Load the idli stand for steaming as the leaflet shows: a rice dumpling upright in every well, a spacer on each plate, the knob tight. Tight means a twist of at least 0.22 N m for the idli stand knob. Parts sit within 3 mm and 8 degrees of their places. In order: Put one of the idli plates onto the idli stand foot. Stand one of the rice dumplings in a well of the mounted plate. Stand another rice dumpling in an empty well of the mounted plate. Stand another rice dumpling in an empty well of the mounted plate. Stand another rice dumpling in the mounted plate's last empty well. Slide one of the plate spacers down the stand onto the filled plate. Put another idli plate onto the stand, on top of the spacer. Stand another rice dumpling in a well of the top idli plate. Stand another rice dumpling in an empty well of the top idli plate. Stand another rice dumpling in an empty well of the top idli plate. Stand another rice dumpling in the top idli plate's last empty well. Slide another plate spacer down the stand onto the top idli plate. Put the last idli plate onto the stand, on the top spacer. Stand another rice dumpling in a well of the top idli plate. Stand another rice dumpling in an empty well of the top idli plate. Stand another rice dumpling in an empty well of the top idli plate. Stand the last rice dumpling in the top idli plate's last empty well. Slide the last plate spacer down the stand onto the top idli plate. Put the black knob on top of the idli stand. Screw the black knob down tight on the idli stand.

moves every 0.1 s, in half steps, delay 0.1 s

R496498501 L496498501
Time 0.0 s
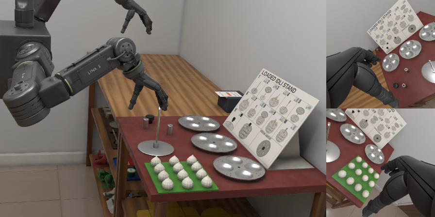C519 R498611569500600500594500533081t513490603i518589604m503590605r489590602l476588586e421599522 L482570656500600500406500467081t513510603i518411604m503410605r489410602l476412586e407525704

Lm500501500
Li498500500m500516499r500509501l500502501
Li497500500m500537488r500536496l502520506
Li496500500m501547468r502554473l505545497
Li497500500m502536463r502545457l506552473
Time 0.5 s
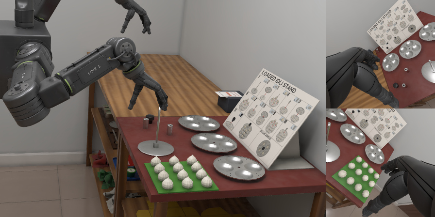C519 R498611569500600500594500533081t513490603i518589604m503590605r489590602l476588586e421599522 L482570656500600500406500467069t513510603i515411604m504447593r489446597l478434591e407525704

Lm501516473r502521462l504533460
Li499500500m501504488l502511468
Lm500501494r500500494l500500488
Lm500500496
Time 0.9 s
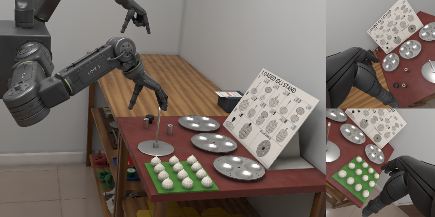C519 R498611569500600500594500533081t513490603i518589604m503590605r489590602l476588586e421599522 L482570656500600500406500467061t513511603i513411604m505463565r491467559l482468552e407525704

Rm500499500 Lm500500497r500500498l500500498
Ri498500500m500484499r500491501l500498501
Ri496500500m500463488r500464495l502480506 Lr500500498
Ri496500500m501453468r502446473l505455497
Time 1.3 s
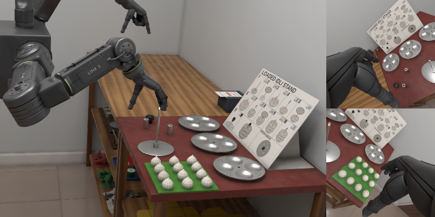C519 R498611569500600500594500533078t513490603i516589604m503572603r489577603l477583588e421599522 L482570656500600500406500467061t513511603i513411604m505463562r491467557l482468551e407525704

Ri497500500m502464463r502456456l506448473
Rm501484473l504467460 Lr500499499
Rm501496488l502489468
Rm500499494l500500488
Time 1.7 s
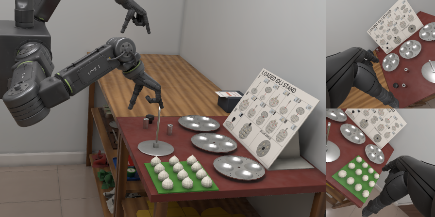C519 R498611569500600500594500533061t513489603i513589604m505537567r491533560l482532554e421599522 L482570656500600500406500467061t513511603i513411604m505463562r491467556l482468550e407525704

Rm500500496r500500498l501500498
Rr500500498l500500498
R499500502
R501500502502500499500r500500498
R501502504504498501500
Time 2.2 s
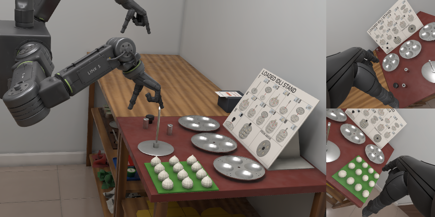C519 R498611569500600500594500533061t513489603i513589604m505537563r491533558l482532551e421599522 L482570656500600500406500467061t513511603i513411604m505463562r491466556l482468550e407525704

R503506503506498500500e505514503
R504508505507496502500r500501499e507518504
R507510508509496502500e512522505
R510512512511494501500e510520505
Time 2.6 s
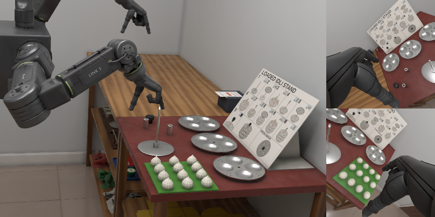C519 R499612569499600504594500535061t513489603i513589604m505537563r491533556l482532550e422601522 L482570656500600500406500467061t513511603i513411604m505463562r492466556l482468550e407525704

R512514513513494500500e512526507
R513514517515492500500e515526508
R517516522515490502500e519528509
R519516528517488501500e524530512
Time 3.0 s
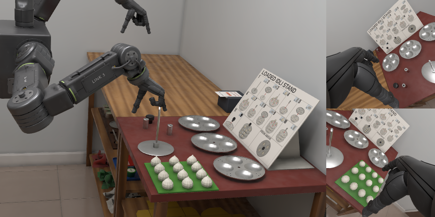C519 R501615572498599511592498538061t513489603i513589604m505537563r491534556l482532550e424606523 L482570656500600500406500467061t513511603i513411604m505463562r491466556l482468550e407525704

R522516533517486501500e529532514
R523516537517486501500e532530516
R526514545516484499500e537528518
R527512550516482499500e541522519
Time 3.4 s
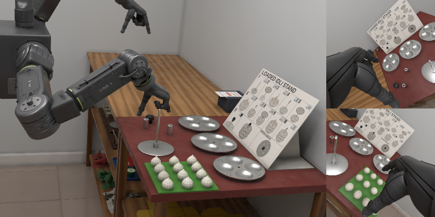C519 R505617576495598519590496544061t513489603i513589604m505537563r491534556l482532550e428609525 L482570656500600500406500467061t513511603i513411604m505463562r492466556l482468550e407525704

R530508558516480497500e547522524
R531504564516478497500e552520527
R531502570516478497500e555516530
R531504576515476500500e557512531
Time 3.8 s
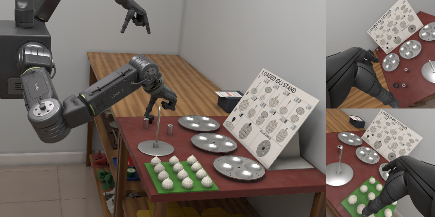C519 R510619585493596527584491553061t513489603i513589604m505537563r491534556l482532550e436612529 L482570656500600500406500467061t513511603i513411604m505463562r491466556l482468550e407525704

R529504585517476501500e560506534
R528508596518476505500e564506540
R525512607519476507500e567502545
R521512615518476511500e569496549
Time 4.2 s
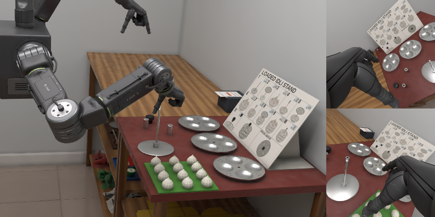C519 R516620601486593535575487564061t513489603i513589604m505537563r491534556l482532550e449614536 L482570656500600500406500467061t513511603i513411604m505463562r491466556l482468550e407525704

R516512618516476512500e569486551
R514508617512476513500e570472552
R512504611507478510500e565464552
R513500600502482508500e560450549
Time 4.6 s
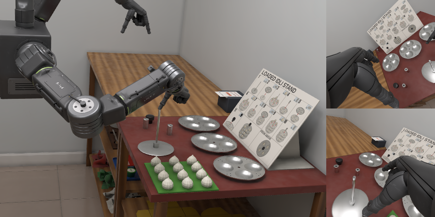C519 R518622618475588539567487573061t513489603i513589604m505537563r491534556l482532550e457612543 L482570656500600500406500467061t513511603i513411604m505463562r491466556l482468550e407525704

R513498588497486505500e556442548
R518494574492490502500e549432546
R521490556487494500500e542428544
R526486540484498496500e534420538
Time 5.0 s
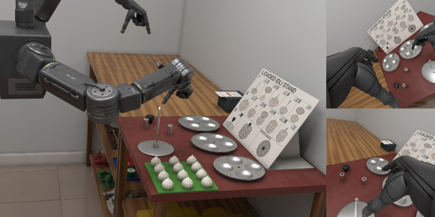C519 R521623633467587536560490579061t513489603i513589604m505537563r491534556l482532550e467603551 L482570656500600500406500467061t513511603i513411604m505463562r491466556l482468550e407525704

R532484524483502492500e525416536 Le504500499
R538480508481508491500e517416530
R541476496481512491500e510416528
R543472483480514489500e505420526
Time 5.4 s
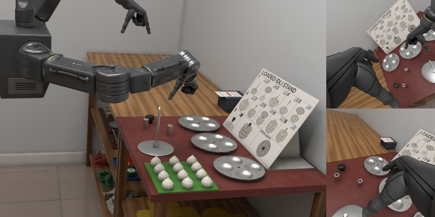C519 R527620638470592527561497579061t513489603i513589604m505537563r491534556l482532550e472586558 L482570656500600500406500467061t513511603i513411604m505463562r491466556l482468550e407525704

R543470475482514489500e498422521
R543466469484516488500e495426520
R541464463486518487500e492432517
R541462461486518489500e488438516
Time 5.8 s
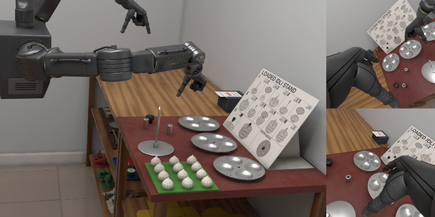C519 R535616634477595520567500574061t513489603i513589604m505537563r491534556l482532550e472574561 L482570656500600500406500467061t513511603i513411604m505463562r491466556l482468550e407525704

R536462460488518489500e489446514
R530464462489516491500e489454514
R525466465491514490500e490464509
R518472470493512492500e490468507
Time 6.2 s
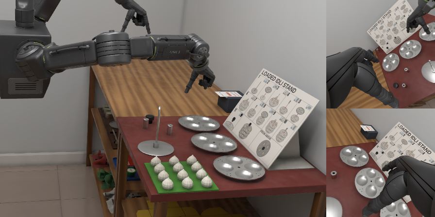C519 R541611628484597516573501568061t513489603i513589604m505537563r491534556l482532550e470567562 L482570656500600500406500467061t513511603i513411604m505463562r492466556l482468550e407525704

R512476478494508493500
R508484485
hold
R499494498499502498500
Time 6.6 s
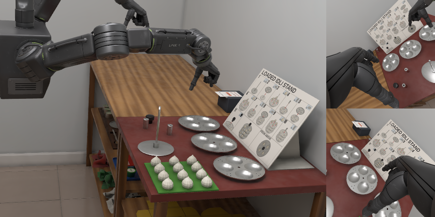C519 R544607623488598514577500564061t513489603i513589604m505537563r491534556l482532550e468563563 L482570656500600500406500467061t513511603i513411604m505463562r491466556l482468550e407525704

hold
R496498501
hold
hold
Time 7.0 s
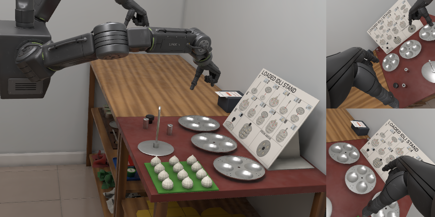C519 R545606623489598514578500563061t513489603i513589604m505537563r491534556l482532550e468562563 L482570656500600500406500467061t513511603i513411604m505463562r491466556l482468550e407525704

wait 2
R494496502
hold
R494496502
hold
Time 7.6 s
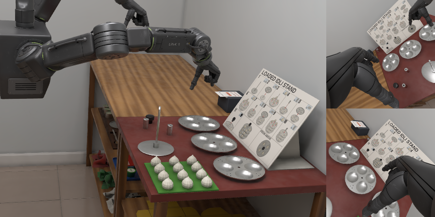C519 R544606623489598514578500563061t513489603i513589604m505537563r491534556l482532550e468562563 L482570656500600500406500467061t513511603i513411604m505463562r491466556l482468550e407525704

hold
B501498500
B505490498
L498500501 B510479495
B515468493
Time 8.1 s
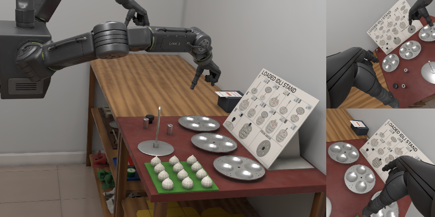C519 R546605620490599513578500563061t513489603i513589604m505537563r491534556l482532550e471562559 L484570654500600500405500468061t513511603i513411604m505463562r492466556l482468550e411525700

B520458491
B524450489
R499500496 B526445488
B527444488
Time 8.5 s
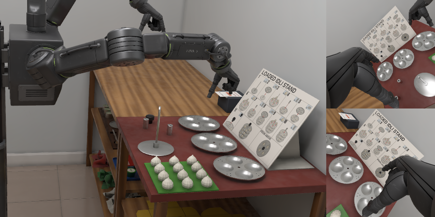C519 R562606597489598514580500560061t513489603i513589604m505537563r491534556l482532550e484562540 L502571633500600500404500471061t513511603i513411604m505463562r492466556l482468550e428525683

B527444488
B525448489
B522453490
B518462492
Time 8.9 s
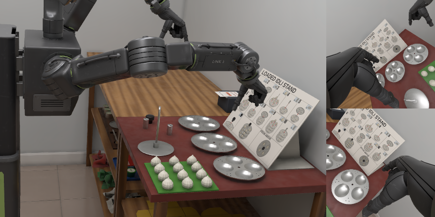C519 R578607573490598515582500558061t513489603i513589604m505537563r491534556l482532550e497562519 L519571611500600500404500474061t513511603i513411604m505463562r491466556l482468550e446525664

B514472494
B508483496
hold
hold
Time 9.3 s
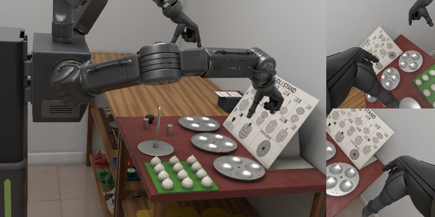C519 R584607564490598515582500557061t513489603i513589604m505537563r491534556l482532550e502562511 L525571602500600500403500475061t513511603i513411604m505463562r491466556l482468550e452524657

hold
hold
hold
hold
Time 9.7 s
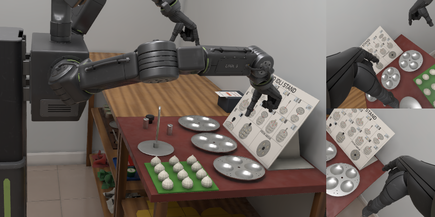C519 R583606565490598514582500557061t513489603i513589604m505537563r491534556l482532550e502562511 L524570603500600500403500475061t513511603i513411604m505463562r491466556l482468550e453525657

hold
hold
R498516509t500502500i500499500 L512534511498496499500t500498501i500502501
R506538513t500507501i500494501e518532503 L530570516496492499500t500493501i500507501
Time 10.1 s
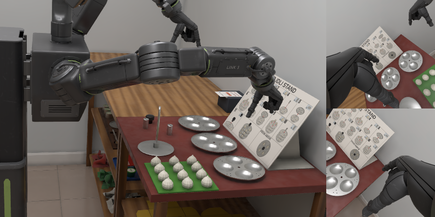C519 R583606565490598515582500557061t513489603i513589604m505537563r491534556l482532550e502562511 L524570603500600500403500475061t513511603i513411604m505463562r491466556l482468550e453525657

R513560517t500508502i500493502e524548505 L549606523495488497500t500493501i500508501e550530506
R517570522t500513503i500483502m500500499r500500499l500501499e528550509 L558618527495488497500t500487503i500512503m500500499r500500499l500499499e562540511
R517576524t500503500i500496500e525544515 L557624529494486495500t500501500i500502500m500501500r500500499e572552516
R514576525t500508501i500493501e525538522 L555626530493486496500t500501500i500502500m500501500r501500500e577562519
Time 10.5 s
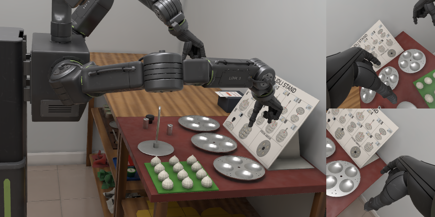C519 R586618568490598514582500557042t513501606i513574606m505537562r491534555l482533550e506570512 L534590607501600497405500468045t513500606i513421607m505463562r492466555l482467550e462531659

R514576525t501524499i501479499m500500498r500500498l501500498 L553626530493486496500t500502499i500498499m500500501r500500501l500500501e583576526
R514578525t500499499i500502499m500500501r500500501l501500501 L554626528493486496500i500497498e586590529
R516578525t500504500i500494500m500499500r500500499l501500500 L556626527493486496500i500495498e586602529
R516580525t499495499i499506499m500500501r500500501l500500501 L558628529493486496500t500498499i500496498e578604523
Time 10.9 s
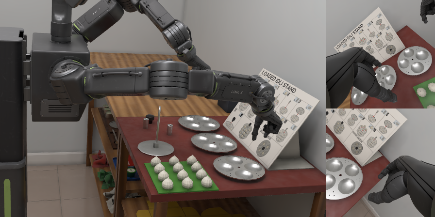C519 R589629571490598514582500557029t513511606i513568606m505537562r492534555l482533549e509574515 L542608611503600494408500461046t513502605i513423607m505464563r492466556l482467550e472540662

R516578525t500495499i500505499 L558628529493486496500i500496498e568608520
R516578525t500491499i500511499 L557626529494486495500t500488501i500506501m500500499r500500499l501500499e563614515
R516576525 L557626529494486493500t501470499i501525499m500500497r500500497l501500498e556624515
R516578525 L557626529494484493500t500501500i500495498m500500499r500500499l501500500e548624509
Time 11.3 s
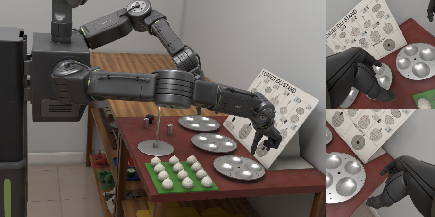C519 R592642575490598514582500557041t513503605i513576606m505537562r492534555l482533550e513580520 L552629615505599491411500454038t513495605i513426608m505463562r492466556l482467550e484557665

R514578525499498498500i500501500 L558628529494484493500m500500501e540630503
R513576523 L557626529494486495500t499500499i499500498r500500501l500500501
R513568521 L554620528494486495500t500494499i500509499e524622489
R509558518 L547606526494488495500t500498499i500505499e517614487
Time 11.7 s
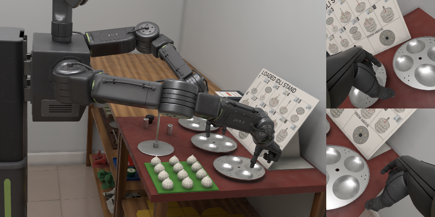C519 R595657580490598514582500558045t513500605i513579605m505537562r492534555l482533550e517591528 L563653620508599487416500446027t513488605i513433606m505463563r492466555l482467550e492582666

R506536513 L531574520t500510500i500491500e509580489
R500518506 L514540513t500513500i500488500e503546495
L504512505499498496500t500509500e501516496
L499500502e503508495
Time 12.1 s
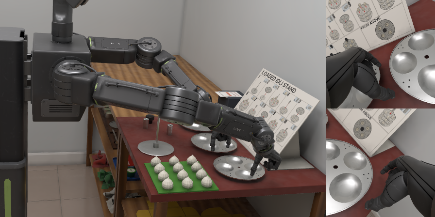C519 R596662581490598514582500557045t513500605i513579605m505537562r492534555l482533550e518595531 L568662622510599486418500443043t513499605i513423606m505463563r492466555l482467550e493592665

hold
hold
hold
hold
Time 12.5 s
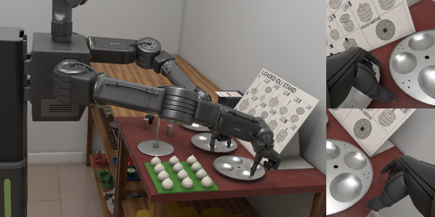C519 R596662581490598514582500557045t513500605i513579605m505537562r492534555l482533550e518595531 L568662622510598486418500443045t513500604i513422606m505463563r492466555l482467550e493592665

L497496503
hold
hold
hold
R498514501t500502500i500498500 L498514499t500497500i500501500
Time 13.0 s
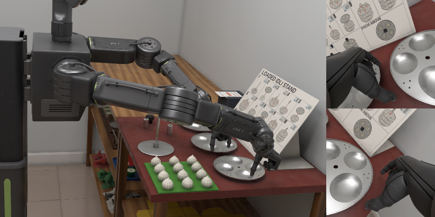C519 R596662581490599514582500557045t513500605i513579605m505537562r492534555l482533550e518595531 L568662622510598486418500443045t513500604i513422606m505463563r492466555l482467550e493591665

R498528501t500507500i500495500 L499530496t500495500i500507500
R499542502t500505500 L499542496501500502500i500503500
R497542503i500496500 L501542496t500496500i500503500
R493534506t500503500i500495500 L501532496t500496500i500503500e502542485
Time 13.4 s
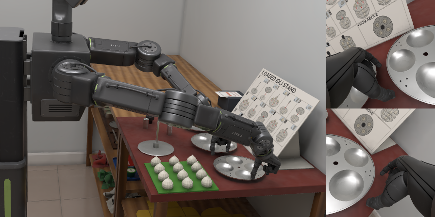C519 R597667581490598514582500558038t513505605i513574605m505537562r492534555l482533550e518598532 L568667621510599486418500443039t513496604i513426606m505463563r492466555l482467550e493594664

R489520512 L502522491t500496500e499540488
R486510515t500503500 L505510488i500503500e498534486
R484502517t500499500 L507504488t500499500i500500499m500500499e497526484
Rt500499500i500499500r500500499 L505500490t500499500r500500499l500500499
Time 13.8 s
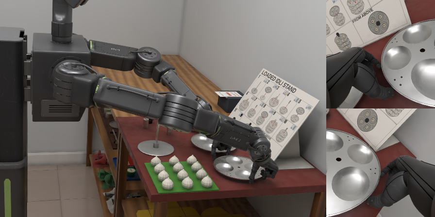C519 R595671583490599514582500557033t512507605i513570605m505537562r492534555l482533550e518600533 L569671619509599486418500443033t513492604i513429606m505463562r492466555l482467550e493601661

R490492507500502500500r500500501 L501494496i500501500r500500501l500501500
R486468502501506502500t502501500i500499500r500500499 L495468497499504498500t500499500r500500499
R474438497501510502500m500500499 L489438499499510498500t501499500l500500499
R456412492500516500500t503502500l500500499 L477414500499516498500i501503500m500500499
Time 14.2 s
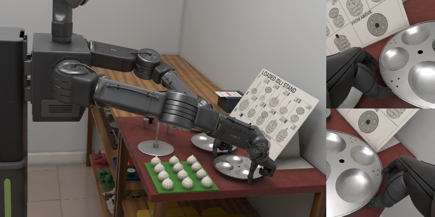C519 R594667583490598515583500555034t509506604i513569605m505537562r492534555l482533550e518596530 L570667619509599486417500444032t512491604i511428605m505463562r492466555l482468550e493599663

R436400488500518500500i500499500e474402435 L464402498498520501500
R420400484500520500500e463410425 L448400494498520501500
R409404481501520502500e455434417 L440404493498520501500t500499500
R403410481501520502500e447458411 L433410491500522500500e483434549
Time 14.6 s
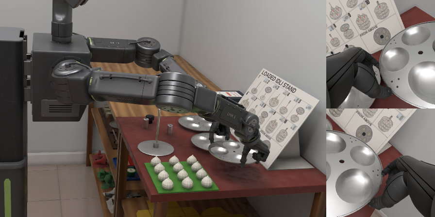C519 R583652580492599515589500546034t509506604i512568605m505537561r492534554l482533549e512580518 L563652618508598485412500453031t512490604i511429605m505463561r492466554l482467549e491589672

R398414480501520502500e442482409 L428414490500522500500e480436545
R396416480500520500500e440488416 L423418487501522502500e477440542
R394418481500520500500 L421420488501522502500e476442538
R392420482500520500500 L419422486501522502500e472430531
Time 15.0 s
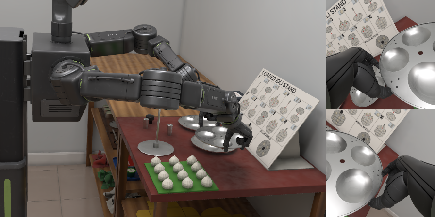C519 R567638576494598516593499536034t509506604i512568605m505537561r492534554l482533549e502577503 L551638616507598484407500464031t512490604i511429605m505463561r492466554l482467549e488579679

R391424482501520502500 L419426486501520502500e470428526
R392436482499518502500 L419436486499520502500e471440523
R401448483499516502500 L425448487499518502500e475454520
R430466489499512502500 L447466491
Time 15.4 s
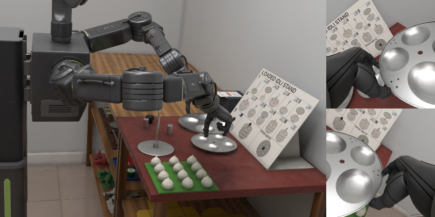C519 R550628573496599517597499526034t509506604i512568605m505537561r492534554l482533549e492575493 L539628614505598483403500474031t512490604i511429605m505463561r492466554l482467549e483568684

L469482494500508500500
hold
hold
hold
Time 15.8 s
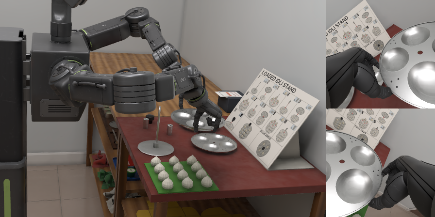C519 R546626572496598517597500523034t509506604i512568605m505537561r492534554l482533549e490575491 L535626614504599483403500477031t512490604i511429605m505463561r492466554l482467549e482566685

hold
R494496502 B499503499
B498510495
B496521489
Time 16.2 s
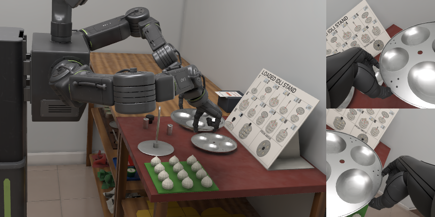C519 R545626572496598517598500522034t509506604i512568605m505537561r492534554l482533549e489575492 L535626614504599484403500477031t512490604i511429605m505463561r492466554l482467549e481566686

B494533483
B491544479
B490552475
B489559471
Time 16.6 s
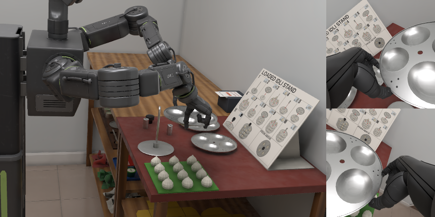C519 R535626581497599517599500516034t509506604i512568605m505537561r492534554l482533549e475575504 L528625623503599483401500483031t512490604i511429605m505463561r492466554l482467549e479566698

B489563468
B488566467
B488566468
B488564469
